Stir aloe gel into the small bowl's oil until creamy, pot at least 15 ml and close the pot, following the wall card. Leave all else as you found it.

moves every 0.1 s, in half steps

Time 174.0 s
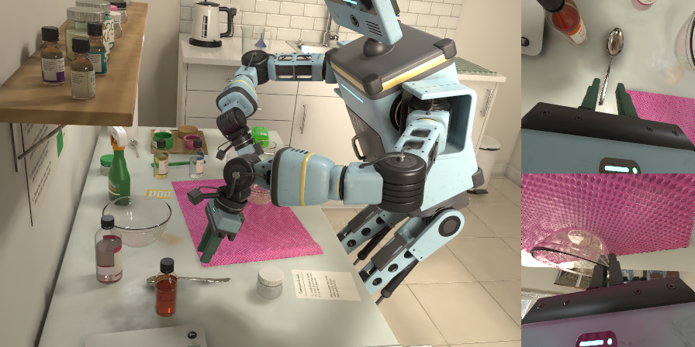C526 R516669589555578469508531595006e501600677 L478660475467594491475500597029e571597460

R500498500 L500430500
R498468501501500502500 L500446500
R492440503502502503520 L500482500
R472432508510510512500e499438513
R450436518517518523518e500420512
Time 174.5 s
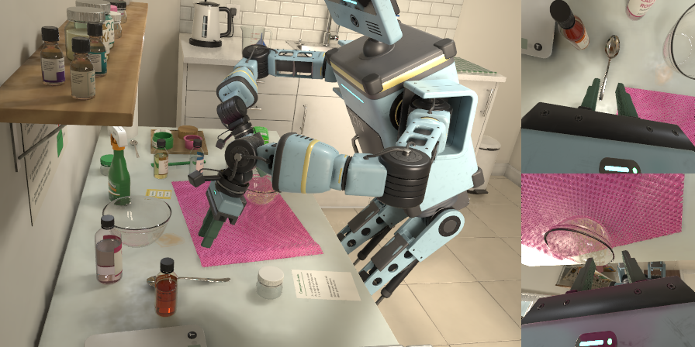C526 R513659590551581471510528595049e501593679 L478650475467594491475500597029e572594460

R429442526522524531500e504414510
R417448534528528537512e507416503
R414448536532528536500e509416492
R414448536533528533506
R413448539535530532500
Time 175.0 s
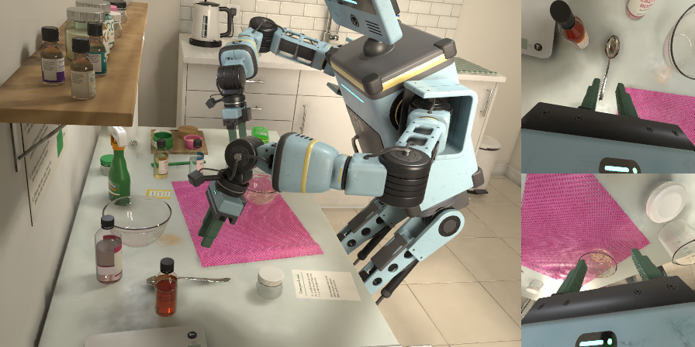C526 R491644599516598485529510595081e503571678 L478650475467594491475500597029e572594460

R419452537534528531500
R452468521522516519500
R484490508509506506500
R498500501
hold
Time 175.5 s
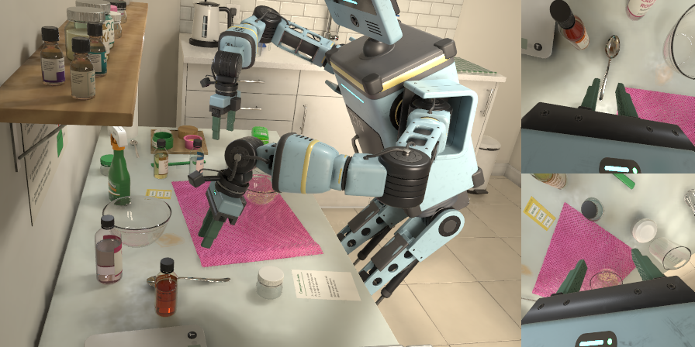C526 R480637604500600501541499591081e504563674 L478650475467594491475500597029e572594460

hold
hold
R502502499
hold
hold
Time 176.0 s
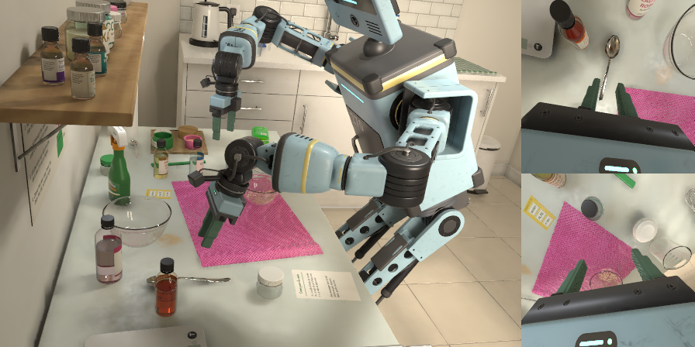C526 R480637603500600501541499591081e504563674 L478650475467594491475500597029e572594460

hold
B500499500
B501496500
B503491500
B505485499
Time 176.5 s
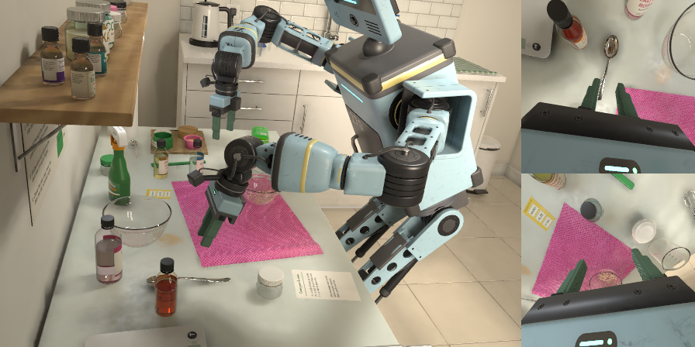C526 R480637605500600501541499591081e503563675 L477650476467594492475500597029e571594462

B506481499
B507477499
B508473499
B509470499
B510467499
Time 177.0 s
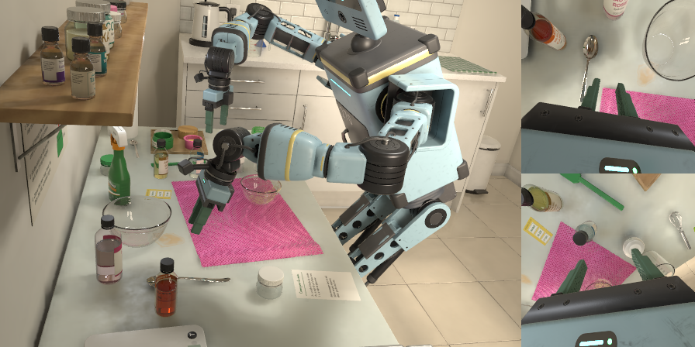C526 R473637618500600501541499591081e497563688 L470650489467594492476500597029e564594474

B510465499
L500500500 B511464498
B511464498
B511464498
B511464499
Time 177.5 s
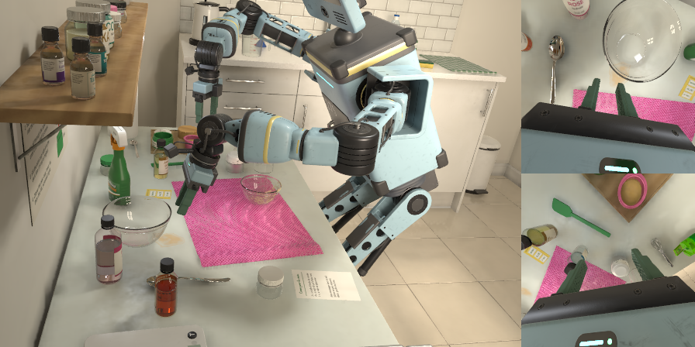C526 R463637637500600501542499591081e488563707 L459650508467594492476500597029e553594492

B511465499
B510467499
B509470499
B508473499
B507477499
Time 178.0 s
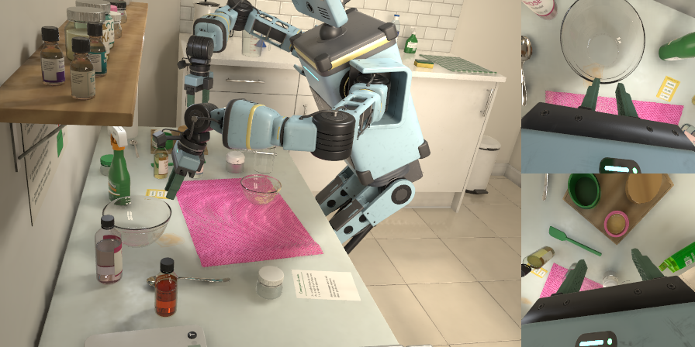C526 R454637654500600501542499591081e479563724 L450650525467594492477500597029e544594509

B506481499
B504485499
B503490499
B502495500
hold
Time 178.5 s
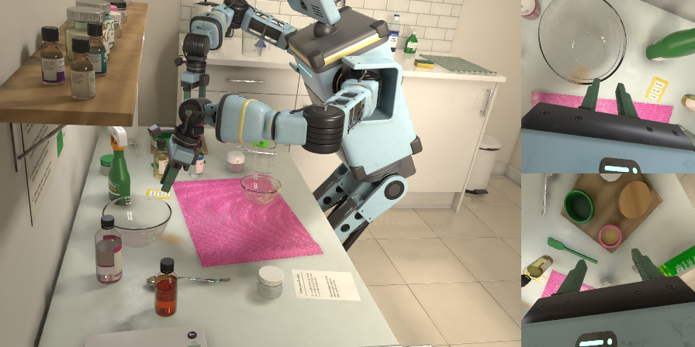C526 R451637661500600500542499591081e476563731 L447650532467594492477500597029e540594516

hold
hold
hold
hold
hold
